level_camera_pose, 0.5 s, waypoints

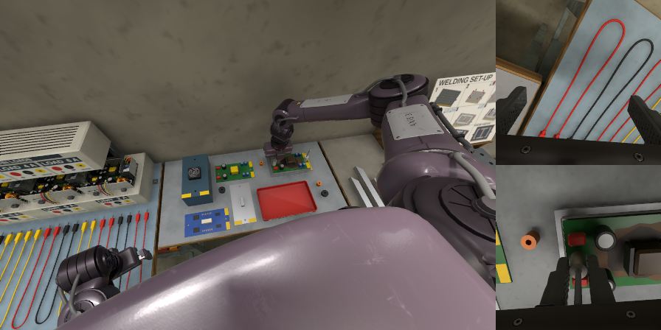R 125 695 456, 0 100 0, 99 0 17, 19. L -355 614 23, -18 98 3, -83 -13 -55, 110. Base. Camera 746, 0 85 53, 100 0 0
R531674364500600500599500517019 L411654256482598503417487445110 B500500500

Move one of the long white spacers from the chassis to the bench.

R531670364500600500599500517007
